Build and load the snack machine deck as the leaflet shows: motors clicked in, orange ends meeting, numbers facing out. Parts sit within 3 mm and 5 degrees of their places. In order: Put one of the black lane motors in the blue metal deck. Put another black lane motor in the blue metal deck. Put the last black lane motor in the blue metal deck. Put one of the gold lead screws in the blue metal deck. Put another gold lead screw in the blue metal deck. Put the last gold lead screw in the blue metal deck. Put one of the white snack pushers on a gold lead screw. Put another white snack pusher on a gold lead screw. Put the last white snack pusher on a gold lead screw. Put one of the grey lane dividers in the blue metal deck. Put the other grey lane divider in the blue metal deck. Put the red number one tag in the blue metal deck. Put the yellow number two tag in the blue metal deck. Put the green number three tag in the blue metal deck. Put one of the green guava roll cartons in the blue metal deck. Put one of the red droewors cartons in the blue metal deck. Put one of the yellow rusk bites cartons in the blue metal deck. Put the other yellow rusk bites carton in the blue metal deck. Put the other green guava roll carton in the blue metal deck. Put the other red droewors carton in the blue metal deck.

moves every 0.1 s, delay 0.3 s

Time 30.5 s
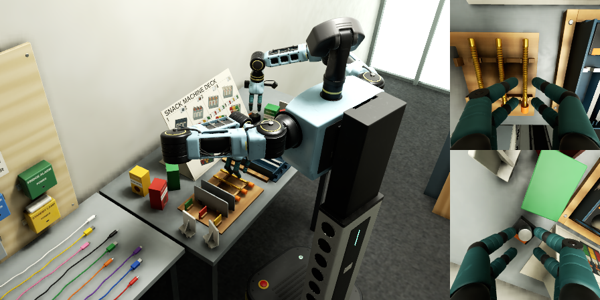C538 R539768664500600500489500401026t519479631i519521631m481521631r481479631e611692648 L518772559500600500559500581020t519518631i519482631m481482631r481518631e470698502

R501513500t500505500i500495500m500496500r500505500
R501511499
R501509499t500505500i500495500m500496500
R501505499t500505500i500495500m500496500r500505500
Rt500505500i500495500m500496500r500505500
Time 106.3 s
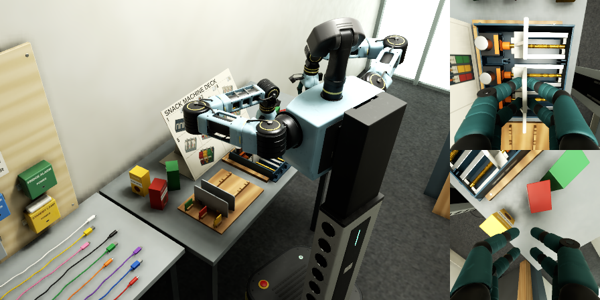C538 R591747644500600500473500596016t518484631i519516631m481516631r481484631e667686639 L546759597506599509581501441001t519508631i519491631m481491631r481509630e482703546

hold
L500503500498500503500
L502505503495500505500
L504506504494500505500
L504506504494500504500
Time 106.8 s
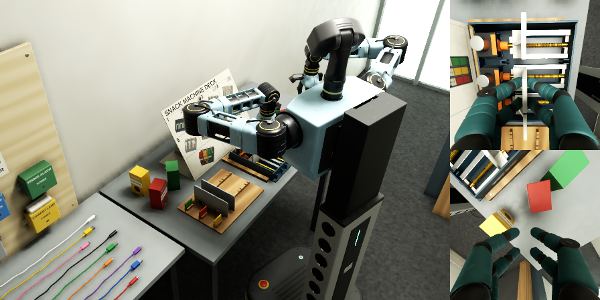C538 R591747644500600500473500596016t518484631i519516631m481516631r481484631e667686639 L546762597505599510580502439001t519508631i519491631m481491631r481509630e482704546

hold
hold
hold
hold
hold
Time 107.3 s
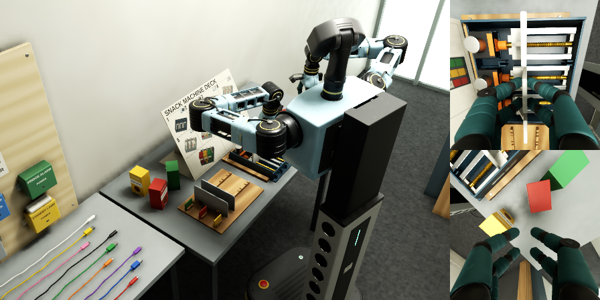C538 R591747644500600500473500596016t518484631i519516631m481516631r481484631e667686639 L547765599499600502579502439001t519508631i519491631m481491631r481509630e487704552

hold
Lt500495498i500509496m500508496r500493497
Lt500501500i500500501m500501500r500500499
Lt500502500i500498500m500498500r500502500
Lt500504500i500496500m500496500r500504500
Lt500507500i500494499m500493500r500506500
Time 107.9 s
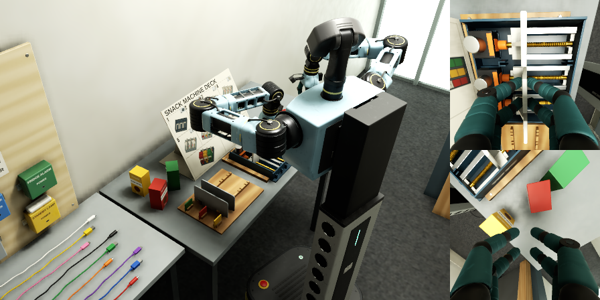C538 R591747644500600500473500596016t518484631i519516631m481516631r481484631e667686639 L547765599499600502579502439002t519509631i519490631m481491631r481510630e487704552

Lr500506500
Lt500503499i500497499m500497500r500502500
Li500499500m500499500
hold
hold
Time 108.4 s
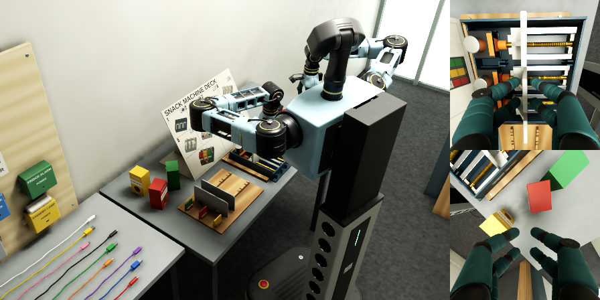C538 R591747644500600500473500596016t518484631i519516631m481516631r481484631e667686639 L547765599499600502579502439016t519516631i519484631m481485631r481516630e487704552

L500495499t500500501r500500501
L500488499
L500480499
L500474498
L500472498
L500474499
L500483499
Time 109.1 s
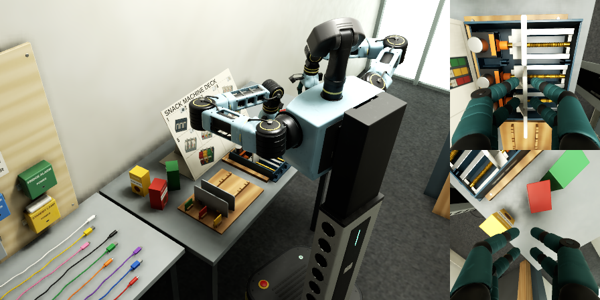C538 R591747644500600500473500596016t518484631i519516631m481516631r481484631e667686639 L548761599499600502579502439016t519516631i519484631m481484631r481516631e487703552

L500491499
hold
hold
hold
B499500500
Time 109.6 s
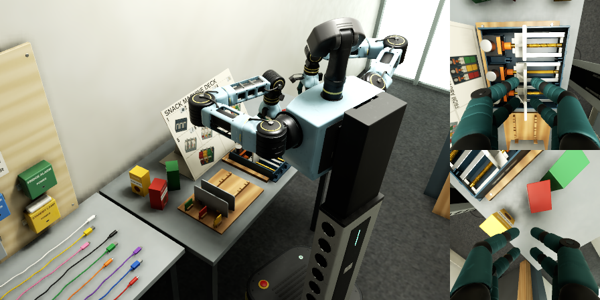C538 R591747644500600500473500596016t518484631i519516631m481516631r481484631e667686639 L548752599499600502579502439016t519516631i519484631m481484631r481516631e486699552

B491498502
B477494507
B463489511
B453487513
B451487514
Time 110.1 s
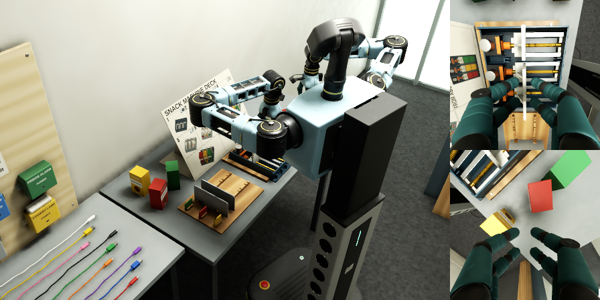C538 R592747643500600499472501596016t518484631i519516631m481516631r481484631e668686638 L548753598500600502580501440016t519516631i519484631m481484631r481516631e487699551

B456488513
B467491509
B483495505
hold
hold
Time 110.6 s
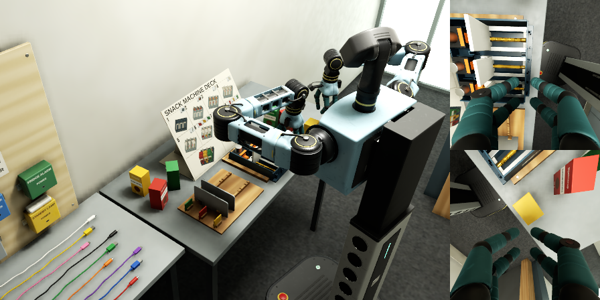C538 R609746627499600500468500595016t518484631i519516631m481516631r481484631e683686628 L567752580499600503582503443016t519516631i519484631m481484631r481516631e506699533

hold
hold
hold
hold
hold
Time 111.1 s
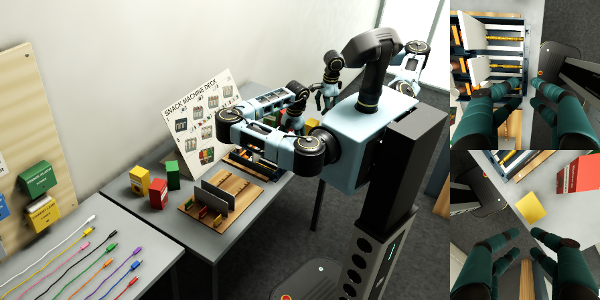C538 R608747627500600499467501594016t518484631i519516631m481516631r481484631e685686626 L567753580499600502583502444016t519516631i519484631m481484631r481516631e509699529

hold
hold
hold
L492497493500495500500t500501500i500499500m500499500r500501500
L482495486500490500500
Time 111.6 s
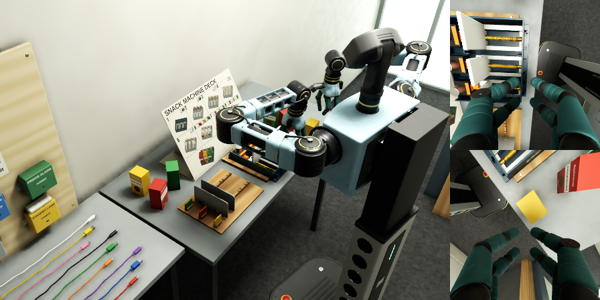C538 R609747627500600500467500594016t518484631i519516631m481516631r481484631e685686626 L568752579499600502583502444016t519516631i519484631m481484631r481516631e509699529

L470494479500484500500
L462495473500480500500
L456497470500476500500
L453498467499474500500
L451499466499472500500
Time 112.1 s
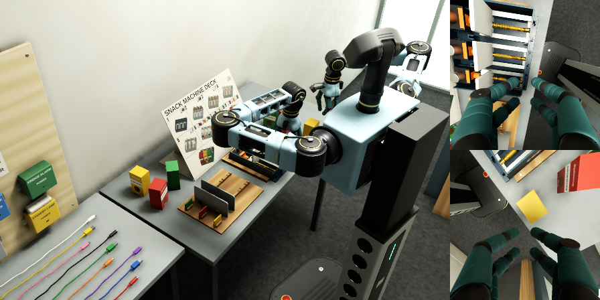C538 R609747627500600500467500594016t518484631i519516631m481516631r481484631e685686626 L561751575499600502589502455018t519517631i519483631m481483631r481517631e506698524

L451500465499472500500
L450501465499472500500
L450501465499472500500
L450502465499472500500
L450502465499472500500
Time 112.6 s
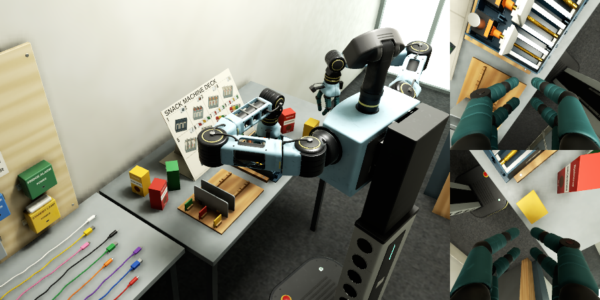C538 R609747627500600500467500594016t518484631i519516631m481516631r481484631e685686626 L541750561499600502600501492018t519517631i519483631m481483631r481517631e497698501

L450503465499472500500
L450504465499472500500
L450505465499472500500
L450505466500472500500
L452506467500473500500
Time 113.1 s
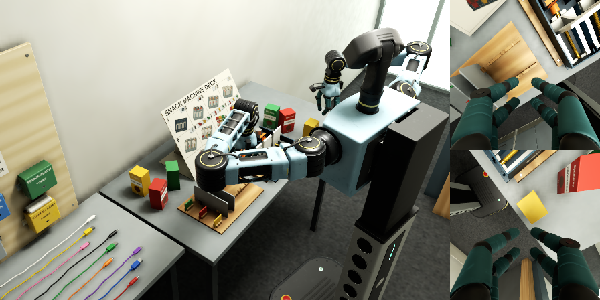C538 R609747626500600500467500594016t518484631i519516631m481516631r481484631e685686626 L519751547500600501594500533018t519517631i519483631m481483631r481517631e496698475

L455507468500474501500
L460508472499477501500
L465509476499480501500
L472511481499485500500
L480512485500489500500
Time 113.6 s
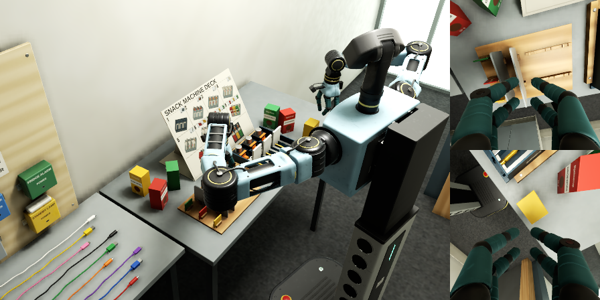C538 R609747626500600500467500594016t518484631i519516631m481516631r481484631e685686626 L498754533500600501574499568018t519517631i519483631m481483631r481517631e503697457

L489509491
L496505495500497501500
hold
hold
hold
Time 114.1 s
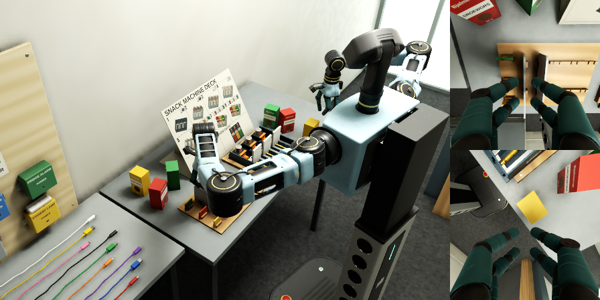C538 R609747626500600500467500594016t518484631i519516631m481516631r481484631e685686626 L488759526501600500560499580018t519517631i519483631m481483631r481517631e506697451

hold
hold
L501499501
hold
hold
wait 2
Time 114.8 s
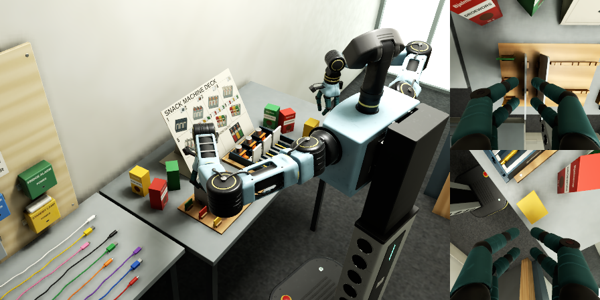C538 R609747626500600500467500594016t518484631i519516631m481516631r481484631e685686626 L488759526500600500559500581018t519517631i519483631m481483631r481517631e506697451

L501507500
L501514500
L501518500
L501516499
L501514500
L501513499t500494500i500506500m500505500r500494500
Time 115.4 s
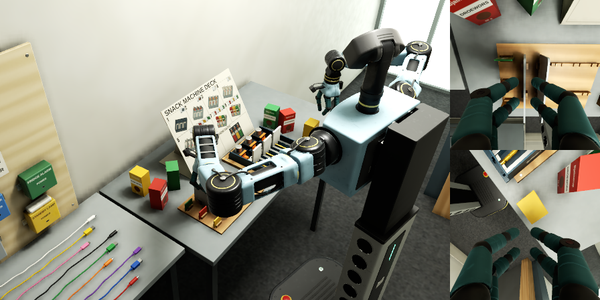C538 R609747626500600500467500594016t518484631i519516631m481516631r481484631e685686626 L488762526500600500559500581018t519517631i519483631m481483631r481517631e505698452

L501512499
L501509499t500494500i500506500m500505500r500494500
Lt500494500i500506500m500505500r500494500
Lt500494500i500506500m500505500r500494500
Lt500494500i500506500m500505500r500494500
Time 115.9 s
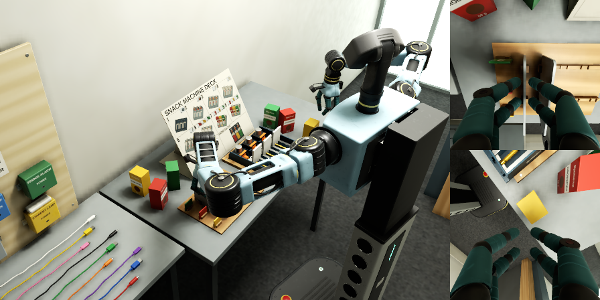C538 R609747626500600500467500594016t518484631i519516631m481516631r481484631e685686626 L488768526500600500559500581009t519512632i519487631m481487631r481513631e505699453

Lt500498499i500502499m500501499r500497499
Lt500491495i500514493m500512494r500488493
Lt500484490i500525485m500523486r500477486
L500500500t500479487i500532479m500531480r500471480
Lt500480488m500530481r500472481
